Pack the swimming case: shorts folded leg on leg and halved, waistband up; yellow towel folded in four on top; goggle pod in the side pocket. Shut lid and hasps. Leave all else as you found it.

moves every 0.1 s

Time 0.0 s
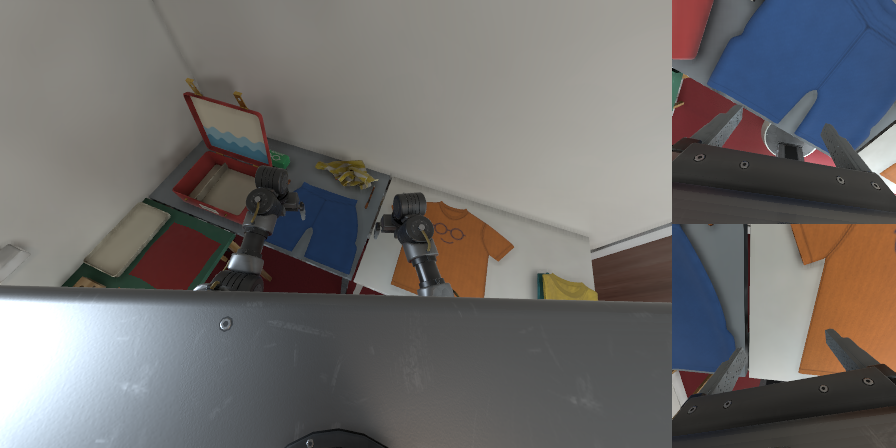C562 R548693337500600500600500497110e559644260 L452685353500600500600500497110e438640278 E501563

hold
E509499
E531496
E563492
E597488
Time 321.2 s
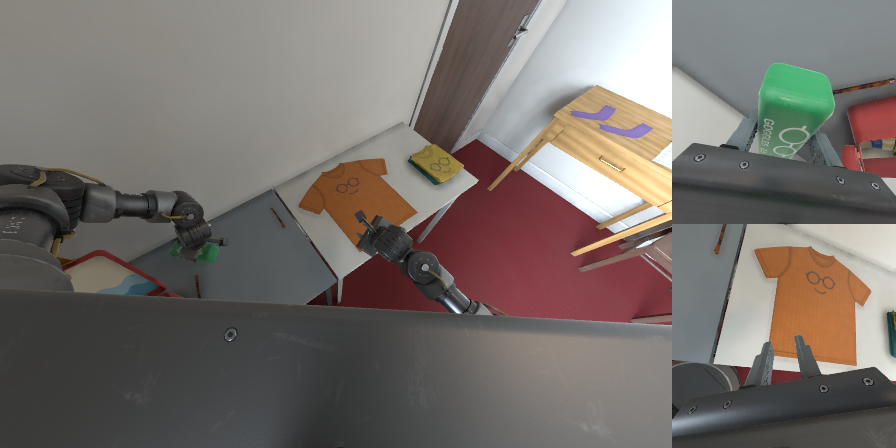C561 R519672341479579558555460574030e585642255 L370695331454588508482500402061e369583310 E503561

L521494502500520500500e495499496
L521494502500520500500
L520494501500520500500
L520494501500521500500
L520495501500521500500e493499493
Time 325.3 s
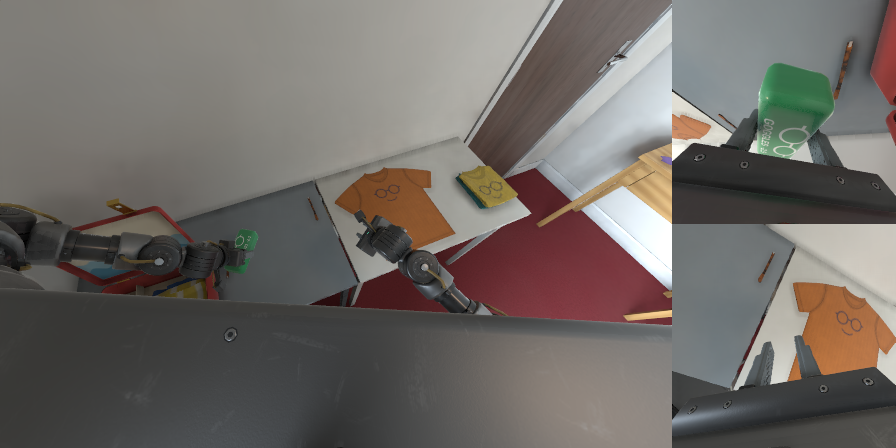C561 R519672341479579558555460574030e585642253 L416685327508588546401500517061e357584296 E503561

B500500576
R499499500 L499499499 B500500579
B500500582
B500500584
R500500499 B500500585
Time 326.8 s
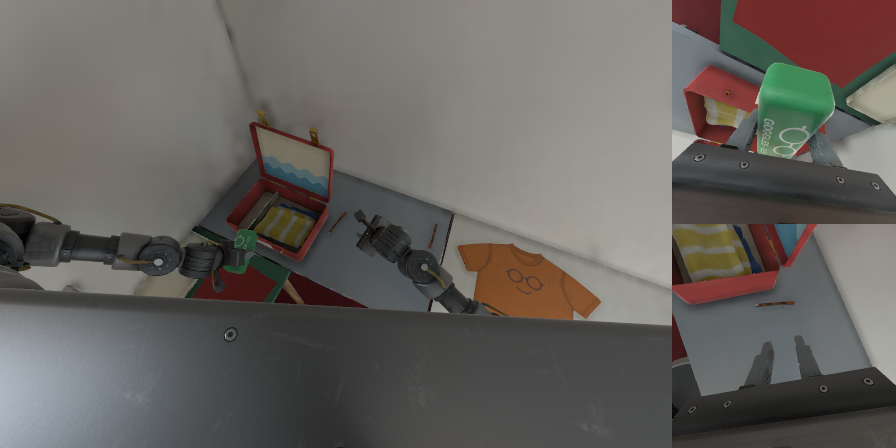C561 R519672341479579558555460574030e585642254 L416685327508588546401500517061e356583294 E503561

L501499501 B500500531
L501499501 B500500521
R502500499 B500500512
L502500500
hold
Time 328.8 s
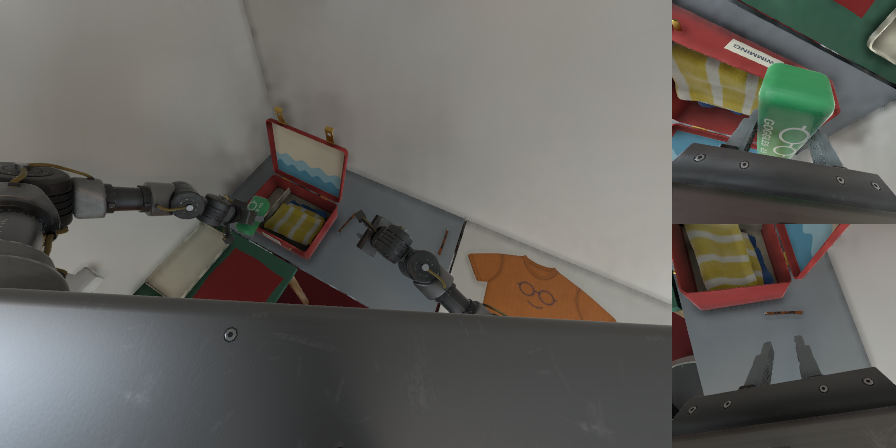C561 R519671341479579558555460574030e585642255 L420685364516588544406500533061e367580309 E503561

L501500534500506502500
L500502533499507503500
L500503532499507504500
L500504530499506504500
L500505527499505503500
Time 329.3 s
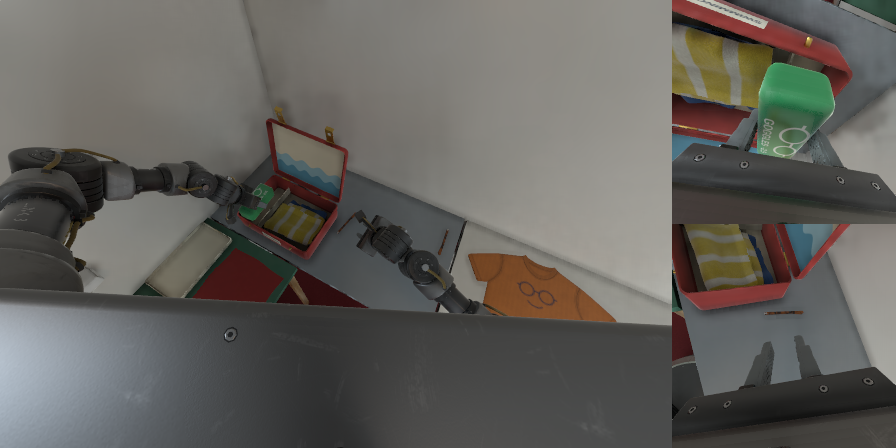C561 R519671341479579558555460574030e585642255 L420686380516590541410496543061e376581317 E503561

L499505523499505503500
L499504521500505503500
L498504519500504502500
L499504516500503502500
L499502509500502501500
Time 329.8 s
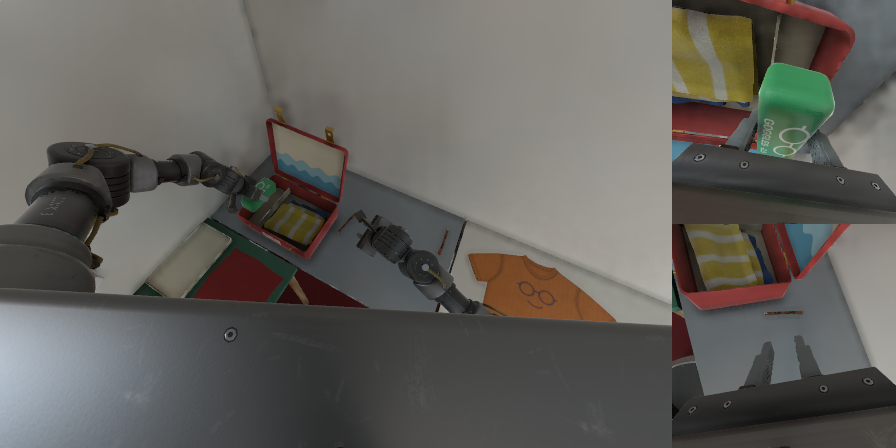C561 R519671341479579558555460574030e585642255 L419689390515591539413493550061e385583323 E503561

L500500503
hold
L500499499500500500500
hold
L501501501
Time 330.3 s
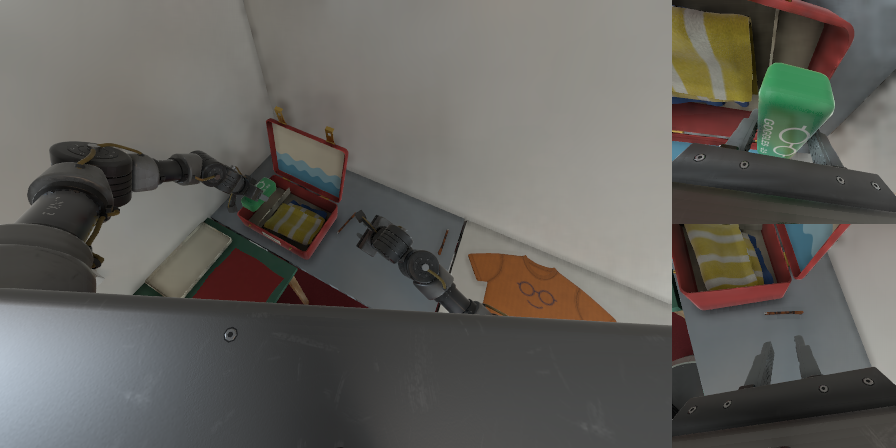C561 R519671341479579558555460574030e585642255 L419689390515591538414493550061e386583323 E503561

L502504502
L504508502501500499500
L504510502
L504513502501500498500
L503514503501500498500
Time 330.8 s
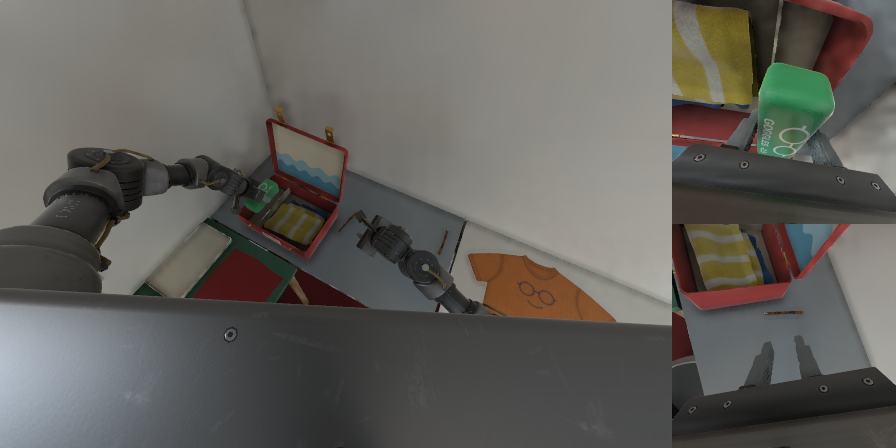C561 R519671341479579558555460574030e585642255 L421694392517590539414494550061e389586323 E503561

L503516503502500498500
L502516502
L501516501
L500516500501500499500
L500514500
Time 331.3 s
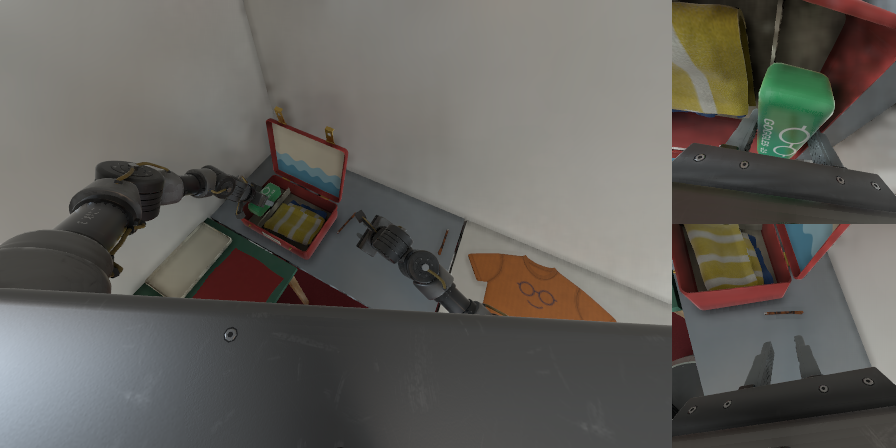C561 R519671341479579558555460574030e585642255 L421702392519589541413495550061e394594322 E503561

L501513500
L500508500501500500500
hold
hold
hold
hold
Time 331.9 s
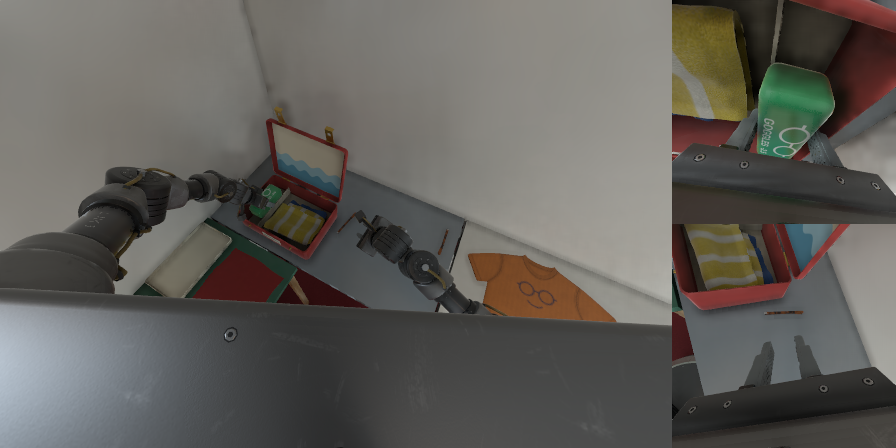C561 R519671341479579558555460574030e585642255 L422704393520589542413495550061e396597322 E503561

L500502499499500501510
L500501499499500501507
L501500499
hold
L501498500
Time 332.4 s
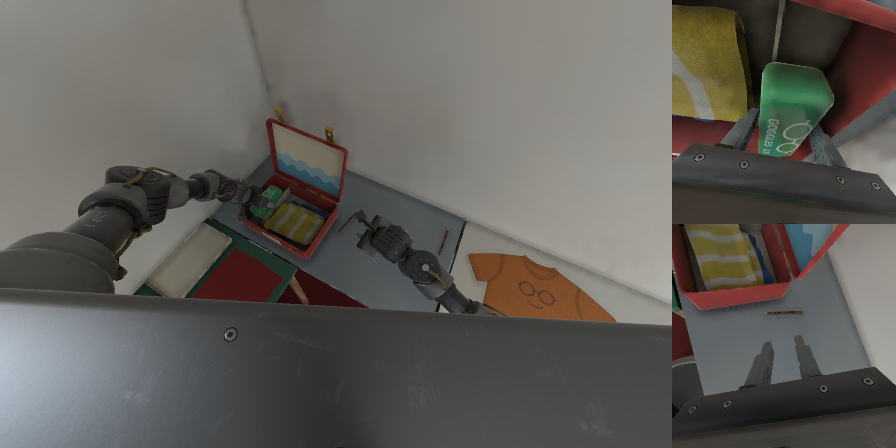C561 R519671341479579558555460574030e585642255 L422704392519589541413495550068e396596322 E503561

hold
hold
hold
hold
hold
L500497499
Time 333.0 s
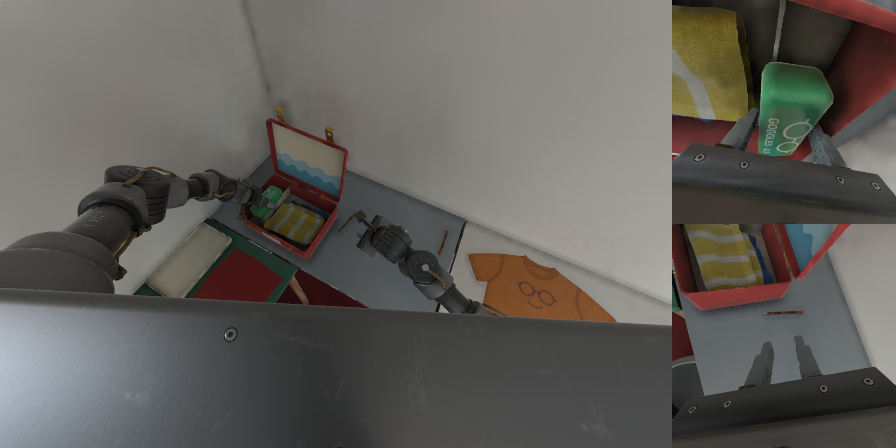C561 R519671341479579558555460574030e585642255 L422704392519589541413495550068e396596322 E503561

L499494498
L498492497
L498491495
L498489495
L497488495e488486500
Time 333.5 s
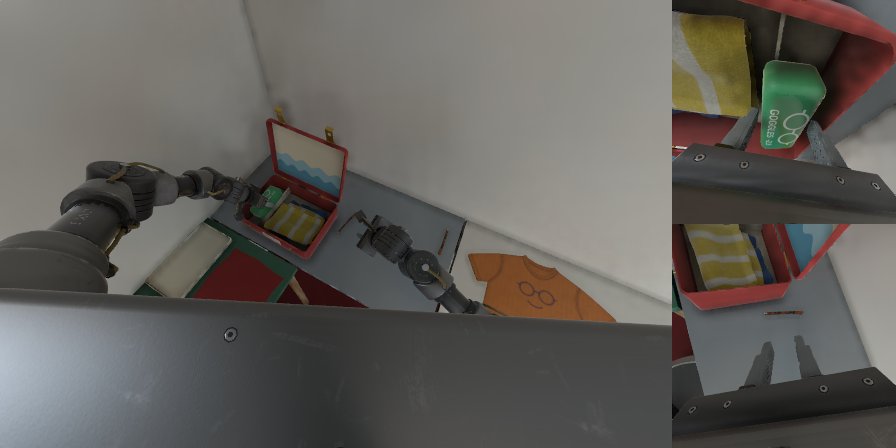C561 R519671341479579558555460574030e585642255 L421699391519589542413495550068e391593321 E503561

L497487495
L498488494500501500500
L497487495
L497488494
L497489495
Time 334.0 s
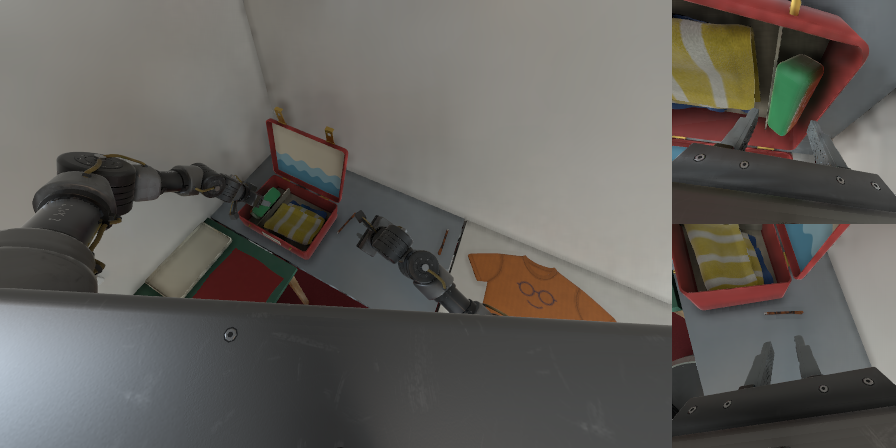C561 R519671341479579558555460574030e585642255 L420693388519589542414495550068e385587321 E503561

L498490495
L498492496
L498493497
L499495499
hold
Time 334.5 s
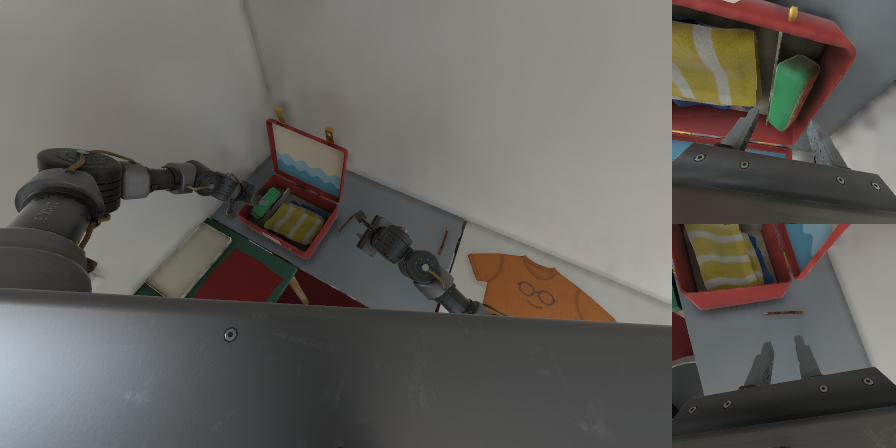C561 R519671341479579558555460574030e585642255 L419690386519589541414495550068e382584320 E503561

hold
hold
L498501503498500500492
L496502506496500501500
L495502510495500501492
L495503511494500502492
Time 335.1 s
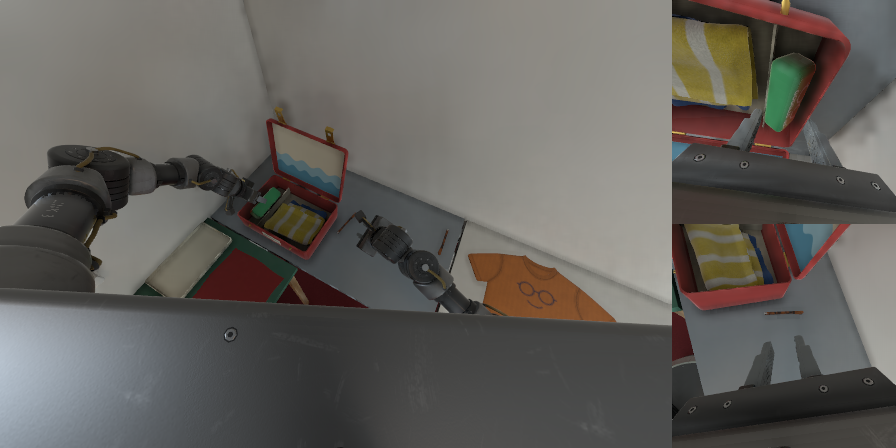C561 R519671341479579558555460574030e585642255 L417691389518591537414497551053e385584322 E503561

L494503511493499502500
L494502511493499502492
L494501510494500501500
L496501509495500501492
L498501505
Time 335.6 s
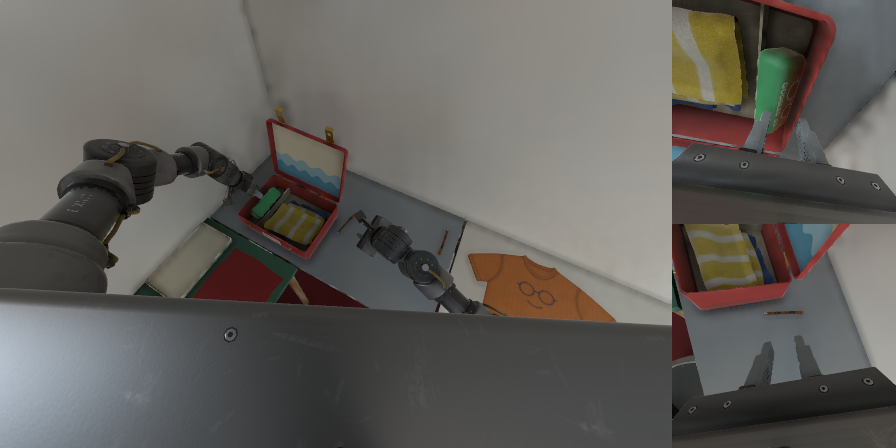C561 R519671341479579558555460574030e585642255 L415692394516595527414500550036e395585327 E503561

L499500502499500501492
hold
L500499500500500500492
hold
L501500500500500500492
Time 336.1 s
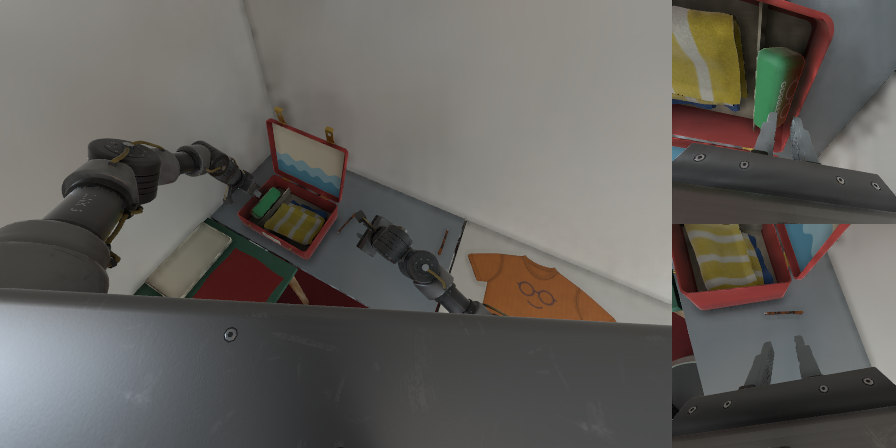C561 R519671341479579558555460574030e585642255 L414692394516595527413500550014e396585328 E503561

hold
L500500500500500500495
L499501500
L499502501499500500497
L499504502
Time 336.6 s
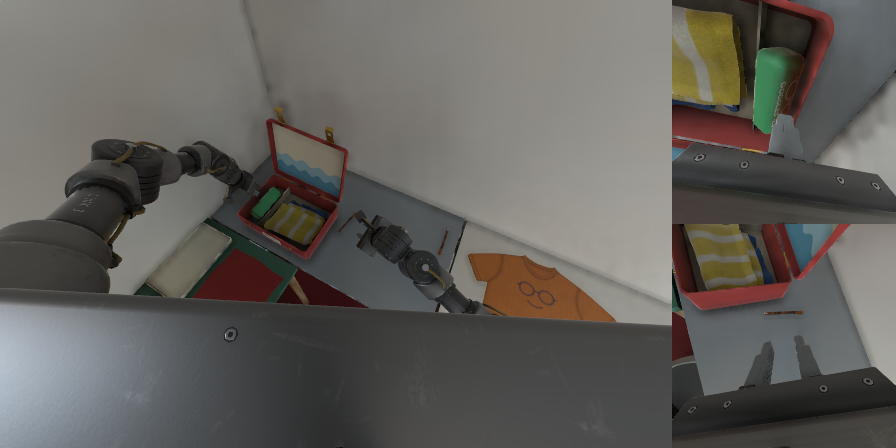C561 R519671341479579558555460574030e585642255 L414692395516595526414500550000e397586328 E503561

L500504502499500501500
L499505501
L500505502499500501500
L499507502
L500507502498500501500
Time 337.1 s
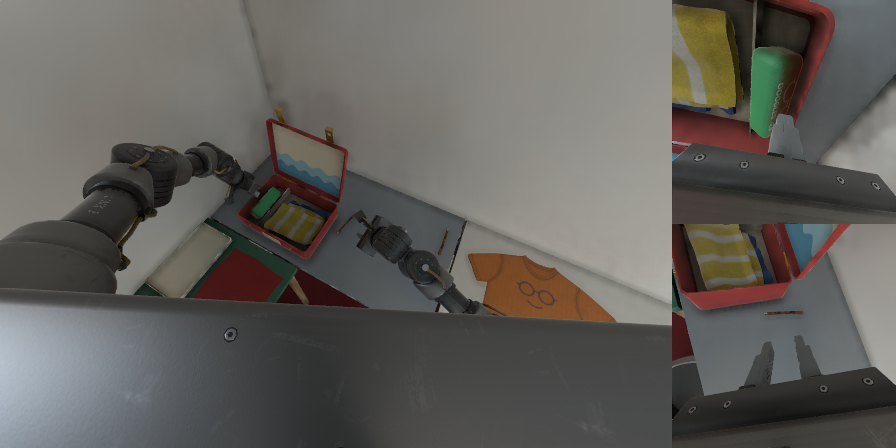C561 R519671341479579558555460574030e585642255 L414695396514596525413500550000e402589328 E503561

L500508501
L500509502498500501500
L500510501
L502509501
L501510500
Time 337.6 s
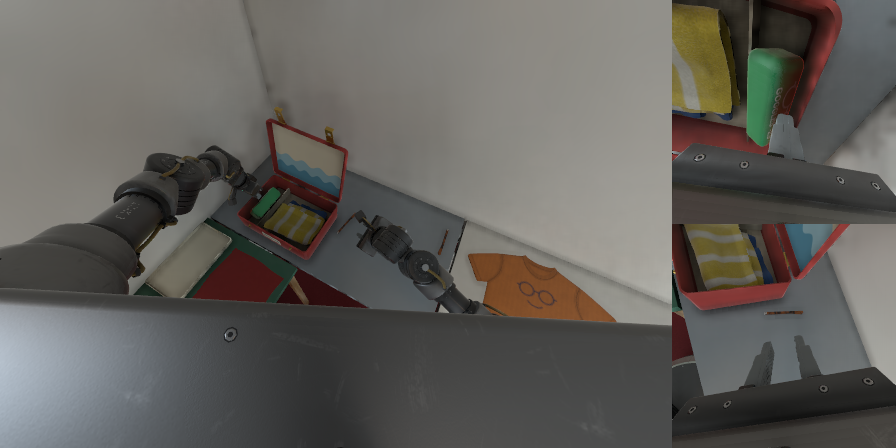C561 R519671341479579558555460574030e585642255 L414700396514597522414501550000e412595328 E503561

L502510500
L505507498
L508505496
L510506495
L510507495
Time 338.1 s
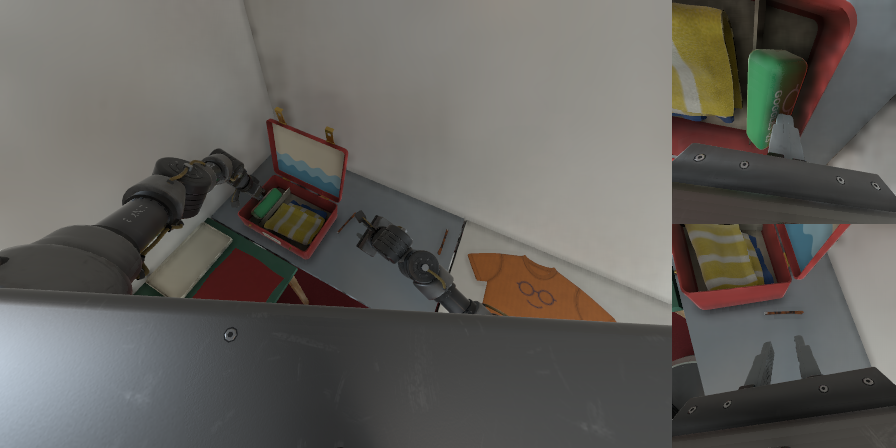C560 R519671341479578558555460574030e585642256 L416701396513596523413500550000e414598328 E503561

L510509495
L512511494
L513512493
L514514493
hold
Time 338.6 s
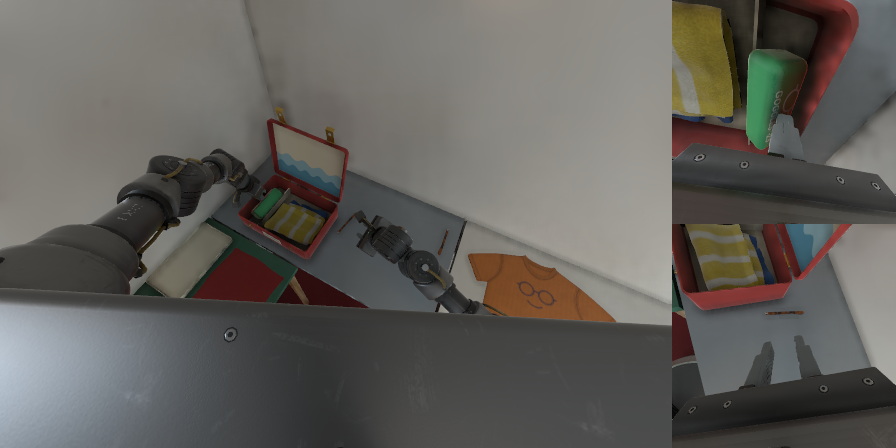C560 R519671341479578558555460574030e585642256 L416701396511596524413498549000e413596329 E503561

hold
hold
L510511495
L507508497
L504502498
L502497500
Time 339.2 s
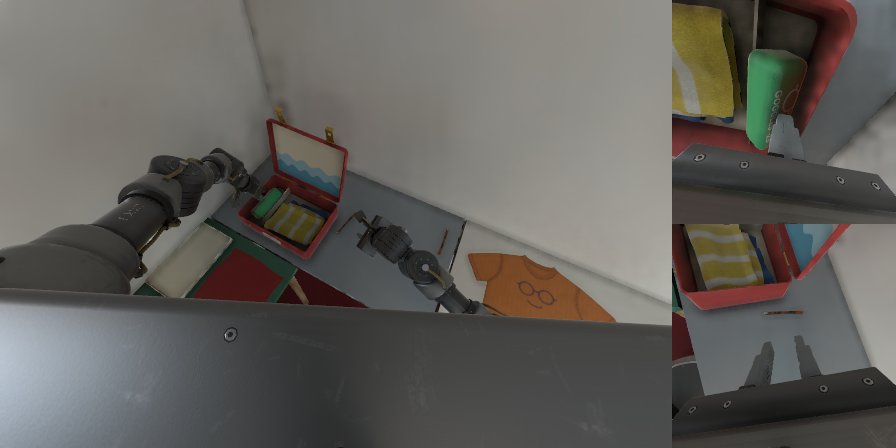C561 R519671341479579558555460574030e585642255 L416701396512597523413499550000e413596328 E503561

L502491500
L500485499
R500499499 L498482498
R499500499 L498485497
L499492498
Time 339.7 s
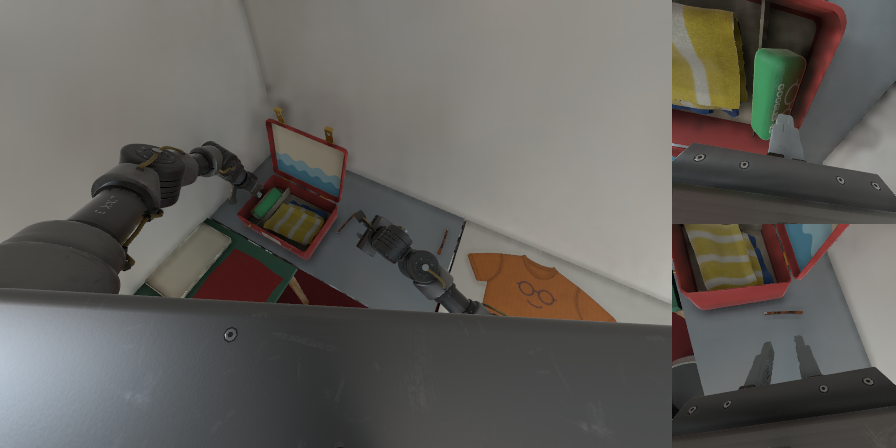C561 R519671341479579558555460574030e585642255 L416695395513596523414500550000e404589329 E503561

hold
hold
L500499501
L501499500
hold
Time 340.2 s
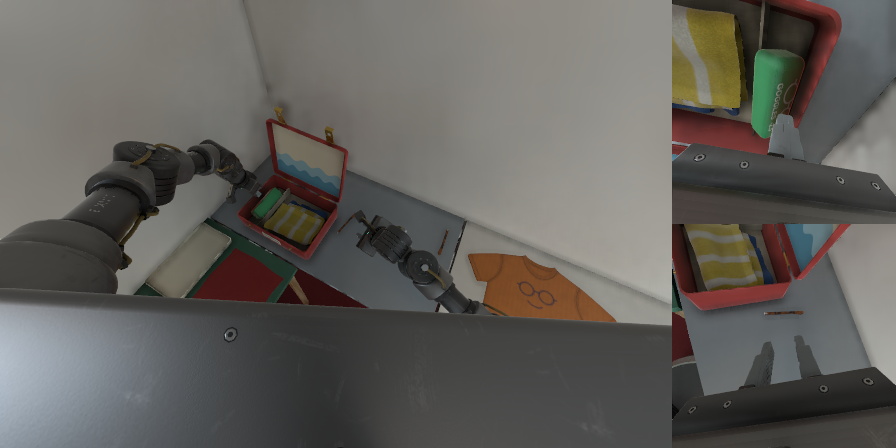C561 R519672341479579558555460574030e585642255 L416694395513597522414500550000e403588329 E503561

L501500500500500500540
R501500500 L501501501501500500540
L503502500503500499540
L504502498505500497540
L504502498506500496540
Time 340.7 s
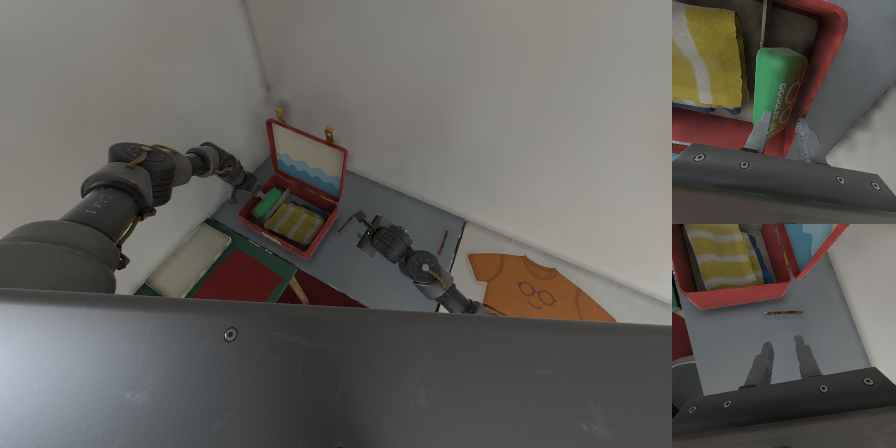C561 R519672341479579558555460574030e585642255 L417695395515595526414500550042e400588328 E503561

L504501498506500496540
L504502499506500497540
L503501499505500497529
L504501499504500497500
hold
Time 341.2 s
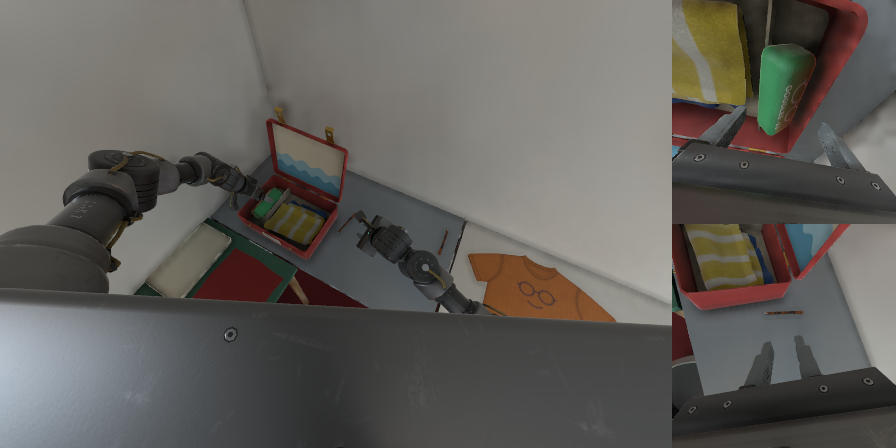C561 R519672341479579558555460574030e585642255 L418695394520592534413500550100e394589324 E503561

hold
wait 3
L500501499
hold
hold
hold
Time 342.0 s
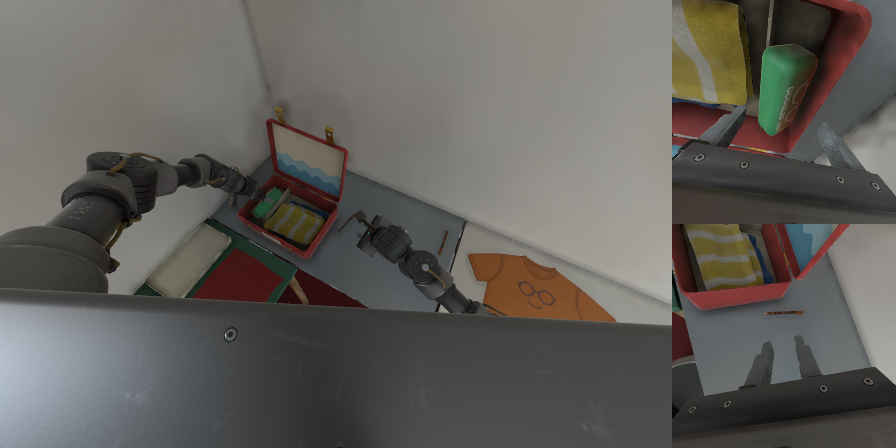C561 R519671341479579558555460574030e585642255 L419696394521591535413500550100e393590324 E503561

L500503500
L500507500
L500511500
L500513500
L500514500
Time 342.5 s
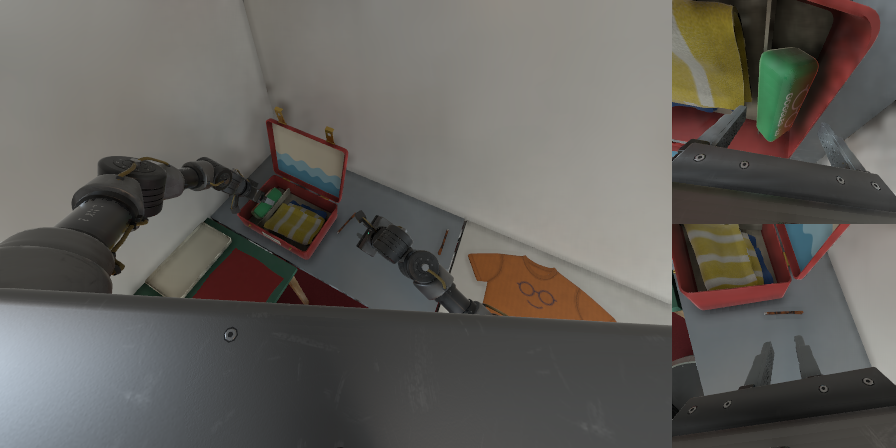C561 R519671341479579558555460574030e585642255 L418699394521591535413501550100e396593324 E503561

L500515499
L500515500
L500513500
L501511500
L500509500
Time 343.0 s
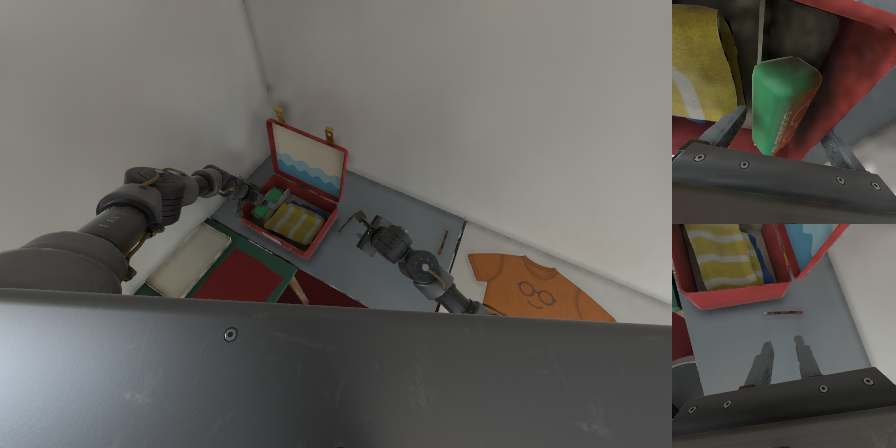C561 R519671341479579558555460574030e585642255 L419706394521591535413501550100e403599323 E503561

L500506500
hold
hold
hold
L498499501
L497500502
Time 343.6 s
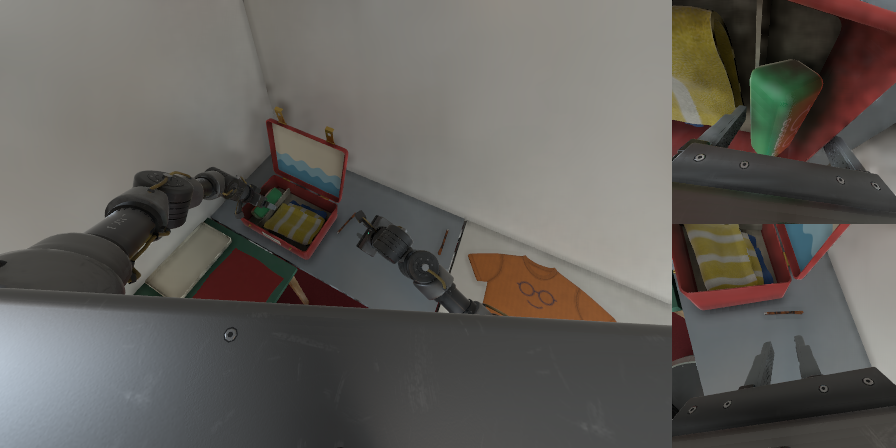C561 R519671341479579558555460574030e585642255 L418708394521591535413500550100e405601323 E503561

L496500502
L496500502
L495498502
L496497502
L495496502
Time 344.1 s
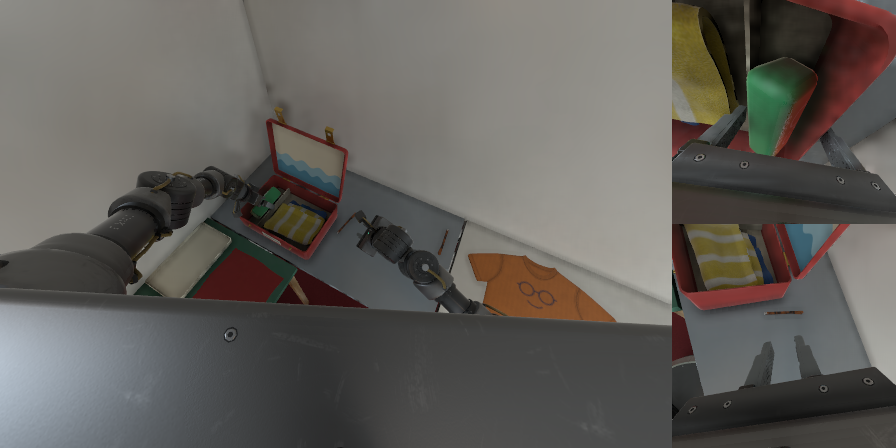C561 R519672341479579558555460574030e585642255 L417707395521591535414501550100e406601323 E503561

L495496502
L496496502
L498497502
L499498501
hold
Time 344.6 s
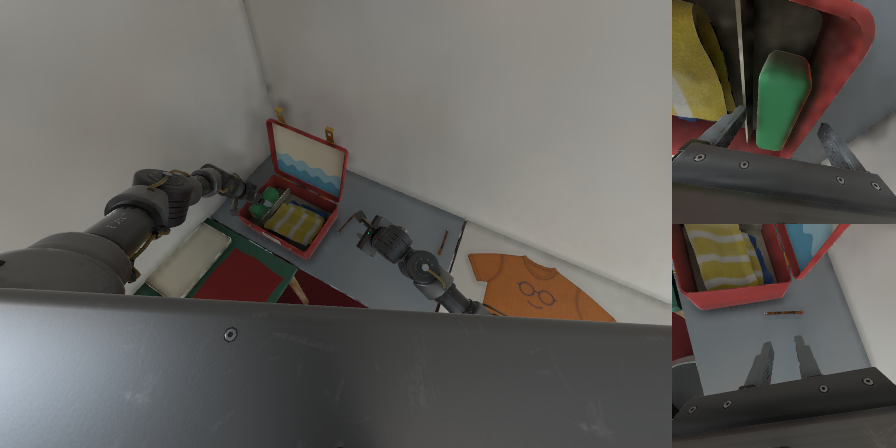C561 R519672341479579558555460574030e585642255 L415706396521591535413500550100e405600323 E503561

hold
hold
L499499501
L497499502
L495498502
L495498502
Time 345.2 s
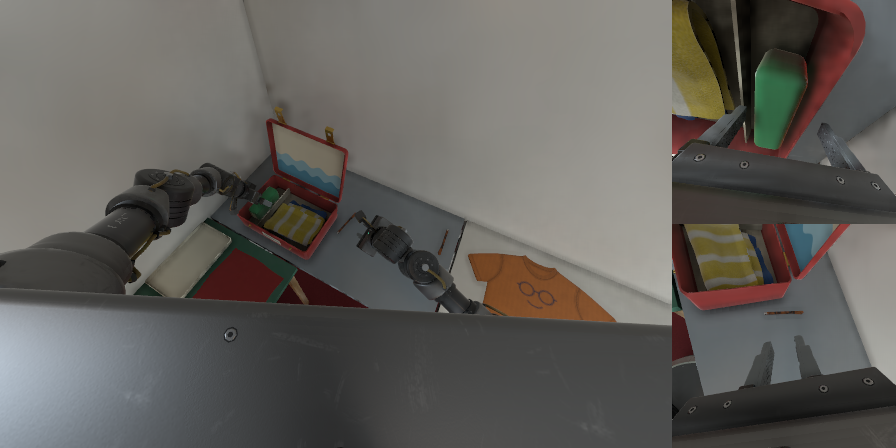C561 R519672341479579558555460574030e585642255 L414705396521591535413501550100e405600323 E503561

L494498503
L494498503
L494499502
L496499502
L498500502
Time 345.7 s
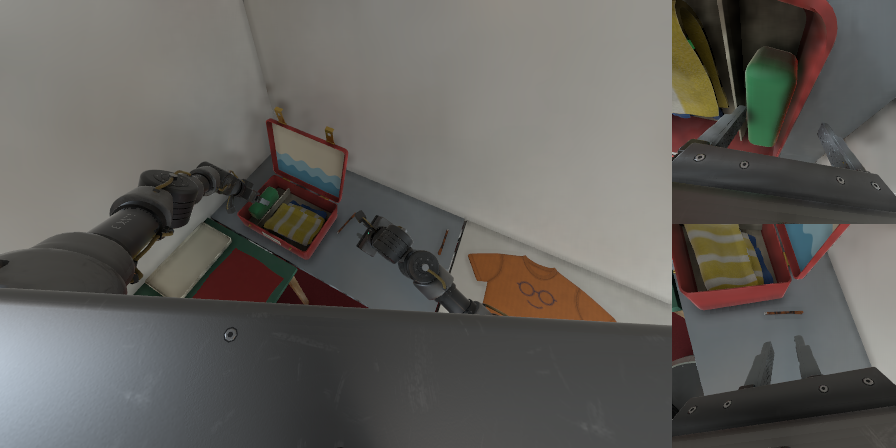C561 R519672341479579558555460574030e585642255 L411705398521591535413501550100e407601323 E503561

L499500501
hold
hold
hold
hold
R500500500500500500512 L501499500
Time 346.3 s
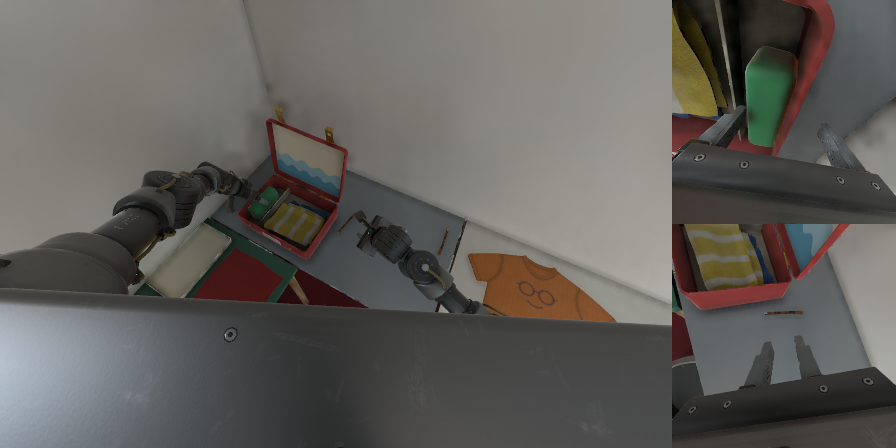C561 R519671341479579558555460574030e585642255 L411705398521591535413501550100e408602323 E503561

L502498499
L503498498
L503497498
R499499501502499502500 L502496498501500500500
R499498502503497505500 L501493498
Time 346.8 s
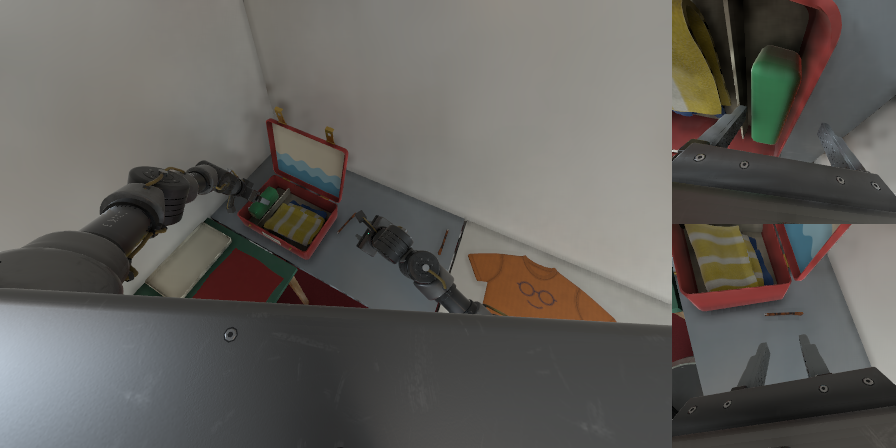C561 R519671341477577559555460574042e585642255 L412703397520591536413500550100e403599323 E503561

R499497504504496506500 L500490496
R499496506504496507500e495503488 L499486496501500499500
R498495508505496507500e498501494 L498484494
R498494510504496508500e500500497 L497482493501500499500
R498494511504496508500 L497481493501500499500
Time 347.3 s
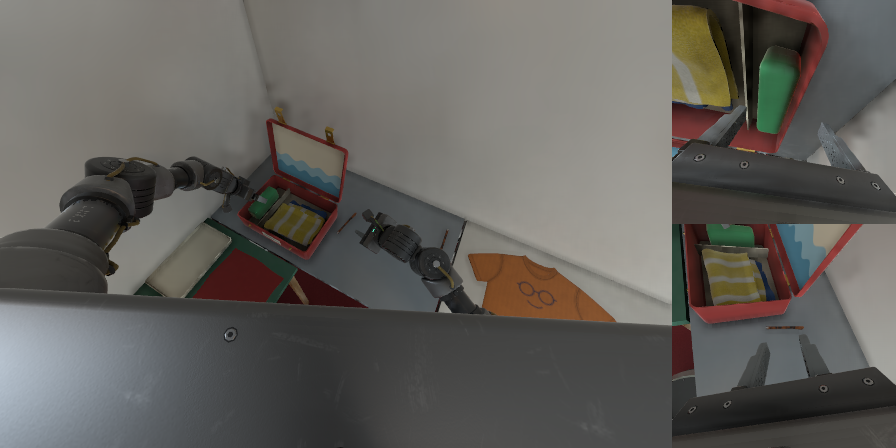C561 R518669345464570562554462575042e584643250 L411696395521590537413500550100e392591323 E503561

R498493512505496508500 L497483492501500498500
R498493512504496508500 L497485491500496496500
R499493513502496508500 L496488488499491494500
R500492515500497508500 L497490485499487493500
R500492516499497508500 L497491483498486492500
